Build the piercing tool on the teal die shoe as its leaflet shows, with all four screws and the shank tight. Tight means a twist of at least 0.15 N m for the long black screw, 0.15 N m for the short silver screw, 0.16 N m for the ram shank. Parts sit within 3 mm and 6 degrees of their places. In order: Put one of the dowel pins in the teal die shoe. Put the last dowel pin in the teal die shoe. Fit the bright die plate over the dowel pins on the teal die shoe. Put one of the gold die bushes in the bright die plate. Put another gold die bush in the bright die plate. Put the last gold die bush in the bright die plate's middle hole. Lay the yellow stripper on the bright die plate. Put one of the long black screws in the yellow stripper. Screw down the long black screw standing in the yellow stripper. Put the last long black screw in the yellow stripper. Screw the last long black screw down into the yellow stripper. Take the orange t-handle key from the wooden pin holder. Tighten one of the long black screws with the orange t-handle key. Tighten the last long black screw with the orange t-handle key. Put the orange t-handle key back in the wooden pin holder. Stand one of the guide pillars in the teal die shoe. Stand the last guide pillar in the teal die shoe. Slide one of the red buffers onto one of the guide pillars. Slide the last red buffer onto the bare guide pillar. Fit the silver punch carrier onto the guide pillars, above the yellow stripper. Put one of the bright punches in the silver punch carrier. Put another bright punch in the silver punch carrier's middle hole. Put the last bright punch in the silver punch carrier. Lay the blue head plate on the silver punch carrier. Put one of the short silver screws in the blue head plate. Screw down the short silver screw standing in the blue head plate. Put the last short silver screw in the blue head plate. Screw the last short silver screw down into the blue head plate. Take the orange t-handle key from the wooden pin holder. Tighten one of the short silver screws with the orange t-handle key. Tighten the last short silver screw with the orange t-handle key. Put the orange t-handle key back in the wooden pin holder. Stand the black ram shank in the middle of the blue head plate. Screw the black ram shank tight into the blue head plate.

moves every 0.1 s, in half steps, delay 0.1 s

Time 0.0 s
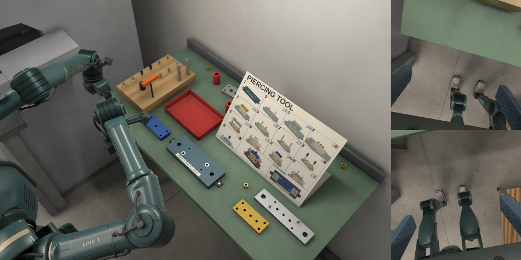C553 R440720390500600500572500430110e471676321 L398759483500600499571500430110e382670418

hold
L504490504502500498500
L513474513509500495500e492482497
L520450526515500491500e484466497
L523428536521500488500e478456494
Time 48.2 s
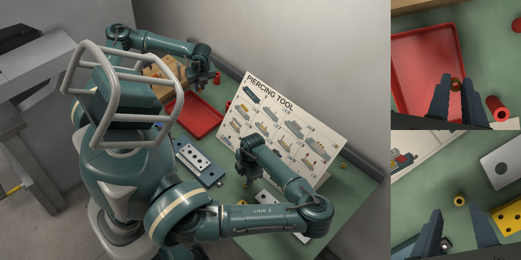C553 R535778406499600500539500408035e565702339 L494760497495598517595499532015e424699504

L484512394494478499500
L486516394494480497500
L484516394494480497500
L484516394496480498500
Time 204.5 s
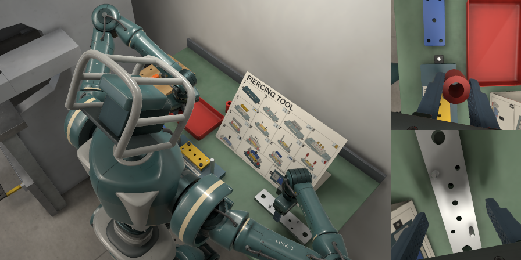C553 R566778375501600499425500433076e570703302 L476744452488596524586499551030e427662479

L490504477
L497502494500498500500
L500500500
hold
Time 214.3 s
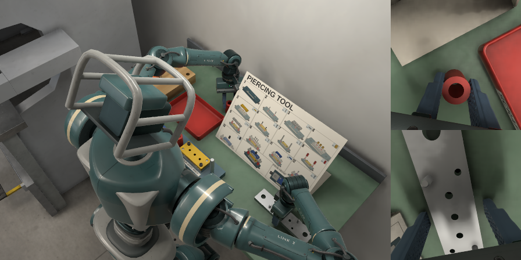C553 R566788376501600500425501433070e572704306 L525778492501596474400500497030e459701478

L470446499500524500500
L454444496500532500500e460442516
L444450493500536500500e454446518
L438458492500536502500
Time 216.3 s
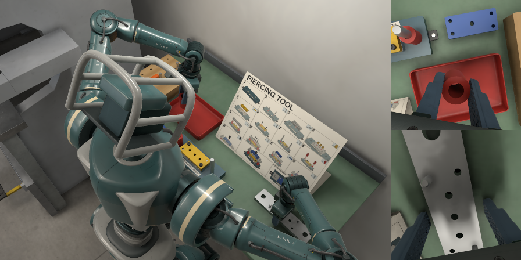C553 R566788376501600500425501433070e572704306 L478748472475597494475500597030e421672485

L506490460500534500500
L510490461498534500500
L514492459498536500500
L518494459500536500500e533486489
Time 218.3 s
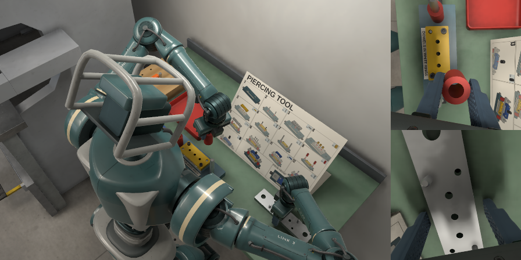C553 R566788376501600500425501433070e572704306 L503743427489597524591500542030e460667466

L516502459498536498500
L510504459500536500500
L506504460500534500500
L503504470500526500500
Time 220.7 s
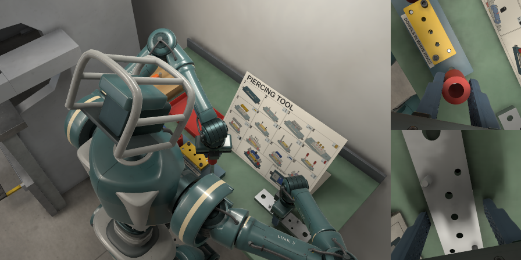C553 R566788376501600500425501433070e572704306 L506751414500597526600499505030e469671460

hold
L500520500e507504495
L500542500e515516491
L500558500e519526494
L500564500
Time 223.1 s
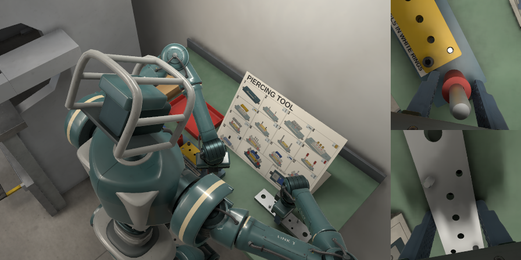C553 R566788375500600500426500433052e572704306 L506774414499597526600500505043e476682457

L500448500
R500496500 L500442500
R500480502 L500440502
R496458504 L497442510
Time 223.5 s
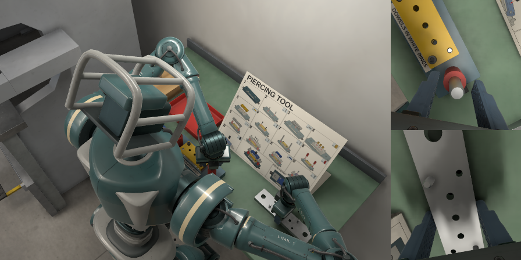C553 R566788375500600500425500433052e572704305 L506762414499597526600499504043e472675459

R483428514 L487452537498500502500
R468402523 L477466570496498502482
R453402536 L474480590494498499500
R440414545500498500500 L473490598494500499500e414496564
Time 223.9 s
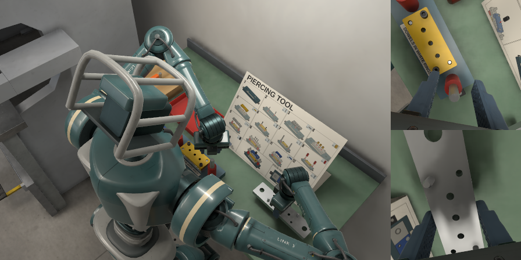C553 R562773379500600500425500434052e572700307 L503752425499597524600500505035e459672470

R431428550 L473496602496500500500
R427434553e522462584 L471498602496500500500
R422442557e519456594 L471502600494500499500
R420448559e512456606 L473502600494500499500
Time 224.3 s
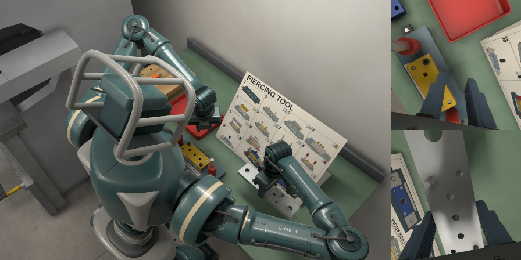C553 R546759390500600499426500433052e578693324 L497752448499598519600500505025e439674482

R418452561e504458613 L473504600496500500500
R418458561e493458614 L471504600496500500500
R416462561502498500500e484460613 L471504600496500500500
R416466563e473466614 L471506600496500502500
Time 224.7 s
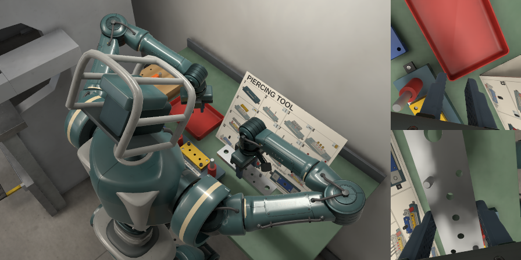C553 R528750403500600499426499433052e577684350 L491752470500599515600499505025e421678487

R414472562e461466613 L473508600496500502500
R414476564e454472608 L473508600496500500500
R414480564e446480603 L473508600496500500500
R414488564502498502500e441488597 L473506600496500500500
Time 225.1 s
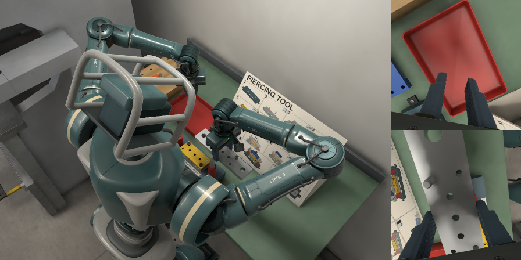C553 R508746416500600499426500433052e567679375 L485754493499599511600500505025e411683489

R418500563e438496589 L473508600496500500500
R424512557e438506579 L473510600496500500500
R448522539e457512554 L473510598496500500500
R474524522e475514530 L473512598496500500500
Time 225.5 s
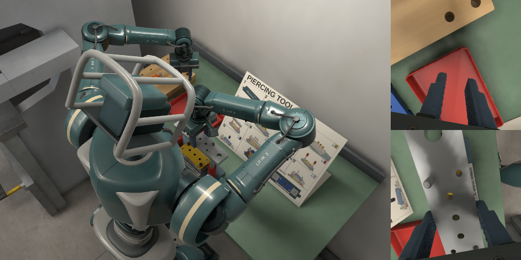C553 R491749429499600500427499432052e555680392 L478757515499600507600500505025e409687490

R491512509e491508511 L475512598496500500500
Re498500502 L475512598496500500500
R502492500500500500500 L475514596496500500500
L478516588496500500500
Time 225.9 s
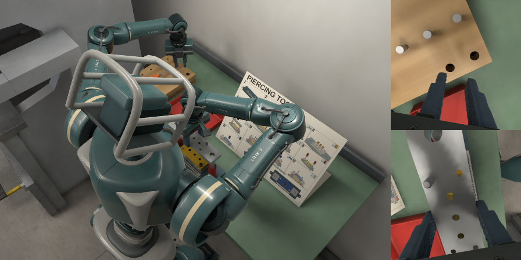C553 R489752430499600500427499432052e554681393 L472760537499600502600500505025e415693491

L484516567
L490514543500500498500
L496506522
L499502506
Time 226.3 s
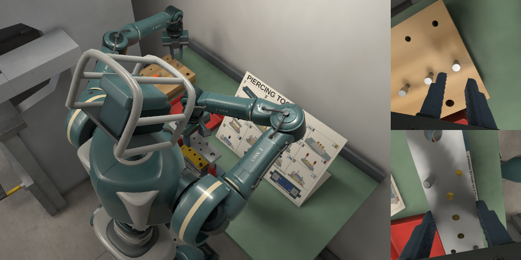C553 R489753430499600500427499432052e554681393 L468763550500600500600500505025e424698491

hold
hold
R498500500
R498510500
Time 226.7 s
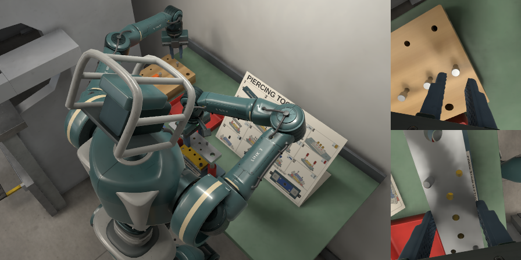C553 R489753430499600500427499432052e554682393 L469763551500600500600500505025e424698491

R500512500
R500508500
R500506498
R500506498
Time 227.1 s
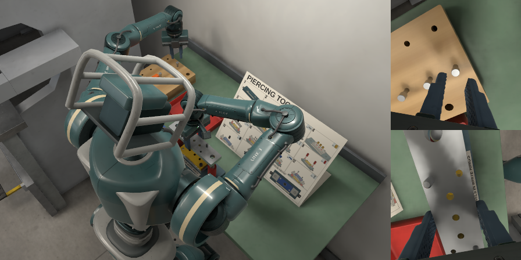C553 R489757431499600500427499432052e554684394 L469763551500600500600500505025e424698491

hold
R498494500
hold
hold
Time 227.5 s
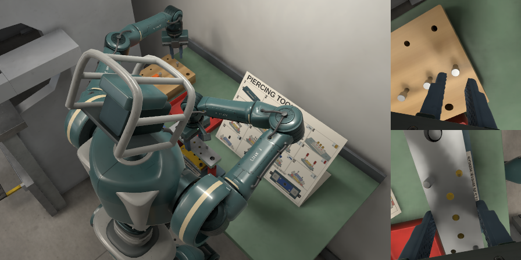C553 R489759430499600500427499432052e554684395 L469763551500600500600500505025e424698491

R500504500
R500518500
R500526500
R500526500
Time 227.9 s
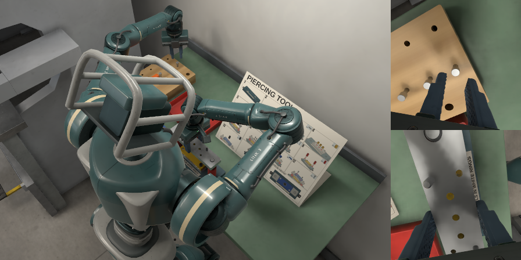C553 R489764431499600500427499432052e553687396 L469763551500600500600500505025e424698491

R498520498
R498512498
R500502500
R500496500
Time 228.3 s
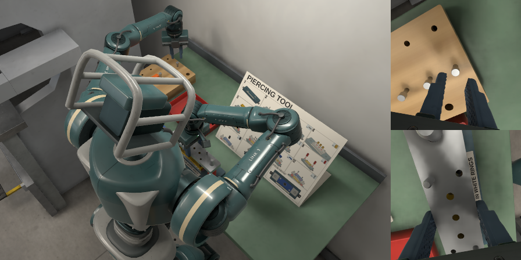C553 R489768430499600500427499432052e553690396 L469763551500600500600500505025e424698491

hold
hold
R500502500500500500514
hold
hold
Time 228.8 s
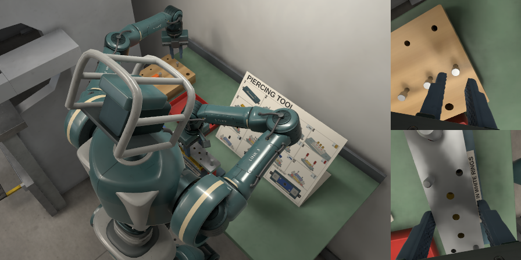C553 R488768431499600500427500432065e553690397 L469763551500600500600500505025e424698491

hold
R500492498 L500510500
R500476498e498480496 L500528500
R509460495500498500500 L500540500
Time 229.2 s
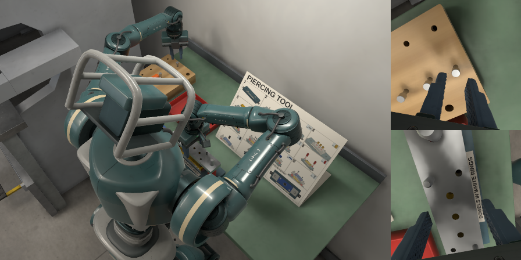C553 R489767430499600500427499432066e553689396 L469765551500600500600500505025e424698491

R519450488500494500500 L500542500
R537450473500488500500 L500530500
R560454457500484500500 L500512500
R575464445498482500500 L500502500
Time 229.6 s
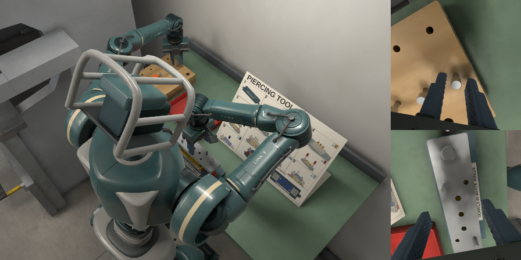C553 R497755425499600500433500426066e561682386 L469773551500600500600500505025e425703491

R578472439498480500500
R578478439498480500500
R580484437500480498500
R580490435500480498500e539504385
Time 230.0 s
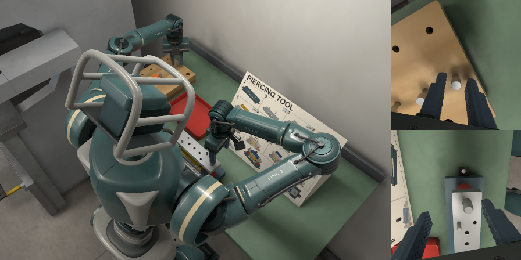C553 R515750411500600501445500417066e573682363 L468773551500600500600500505025e425703491

R580494433498480500500e529510382
R578496435498478500500e521520379
R579500433498478498500e511528379
R576506435498480498500e501530382
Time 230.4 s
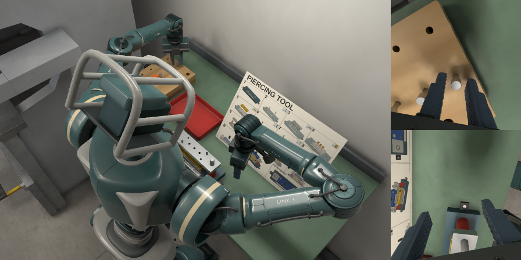C553 R533749397500600500459500409066e578686336 L469773551500600500600500505025e425703491

R572512436498482500500
R559518447498486500500
R539522465500490498500 L500500500500500502500
R522518482500494498500
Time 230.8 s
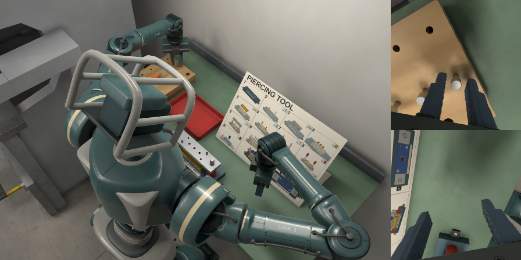C553 R546752385501600500469501405066e575693315 L469772551500600500600500505025e425703491

R509510493
hold
hold
hold
L500500500500500500474
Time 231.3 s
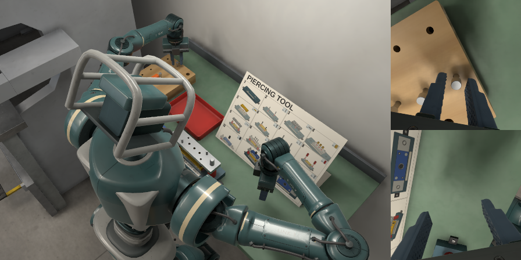C553 R547754384501600500470500404066e575694314 L468773551499600500600501505025e426703491

hold
hold
hold
hold
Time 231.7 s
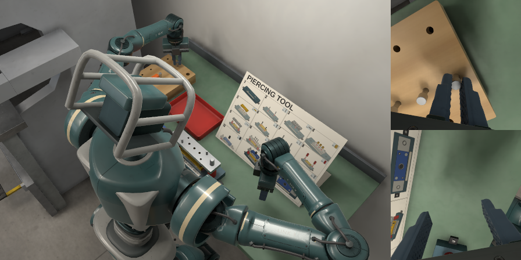C553 R547754384501600500470500405066e575694314 L468773551499600500600501505012e426703491

hold
L500490500
L500470500
L500454500
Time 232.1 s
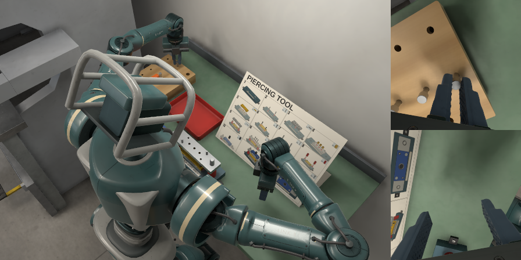C553 R547754384501600500470500405066e575694314 L469770551499600500600501505011e425701491

L500444498
L504448480500498500500
L511462447500492500500
L516476419500486500500
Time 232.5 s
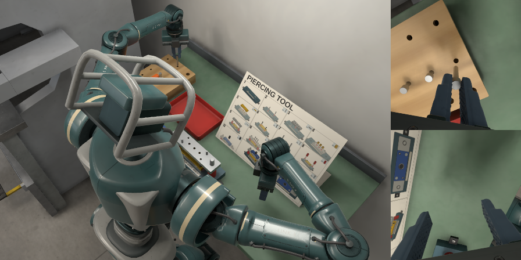C553 R547754384501600500470500405066e575694314 L470759545500600501600500508011e418694491

L519482405498484500500e448468495
L521484400498484500500e460472494
L522486398498484500500e467476493
L522488398498484500500e476480494
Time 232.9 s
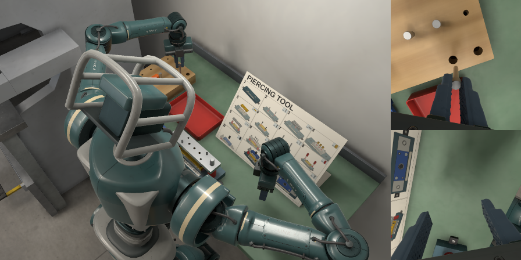C553 R547754384501600500470500405066e575694314 L474756526500600501598500518012e410689490

L521488400498484500500e484482495
L521490400498484500500e492484495
L522490398498482500500e500484496
L522490398498482500500e508482497
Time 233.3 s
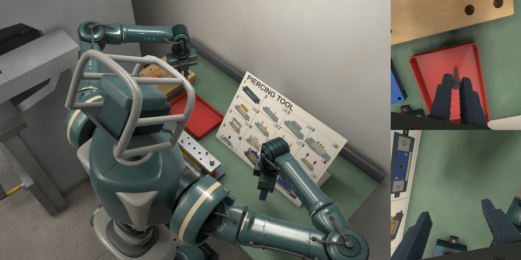C553 R547754384501600500470500405066e575694314 L479753501500600501595500532012e406684489

L522490398498484500500
L522492398500484500500
L521492400500484500500
L521490400498484500500
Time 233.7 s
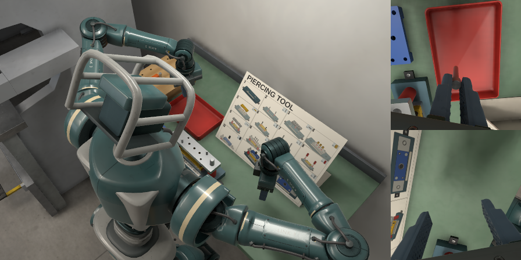C553 R547754384501600500470500405066e575694314 L484751478500600501590499544012e411680488

L521492400498484500500e545474492
L521492400500484500500
L521492400498484500500
L521494400498484500500
